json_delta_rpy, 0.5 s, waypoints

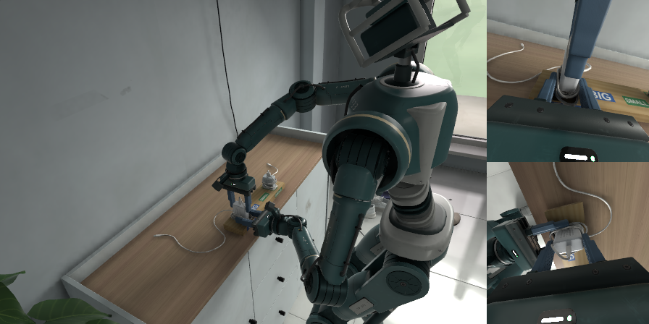R 461 124 83, 0 -3 -100, 100 1 0, 53. L 456 122 38, 99 0 -12, 0 -100 -1, 41. Base. Camera -104 895 809, 49 -71 -50, -84 -53 -8

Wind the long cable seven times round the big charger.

{"right": {"position": {"x": 0.1, "y": 0.0, "z": -2.1}, "rotation": {"roll": 0.1, "pitch": -0.4, "yaw": 0.0}, "grip": 0.41}, "left": {"position": {"x": -0.8, "y": 0.1, "z": 0.1}, "rotation": {"roll": -0.2, "pitch": -0.2, "yaw": 0.1}, "grip": 0.41}, "base": {"forward": -0.2, "left": 0.3, "turn_left": 0.0}}
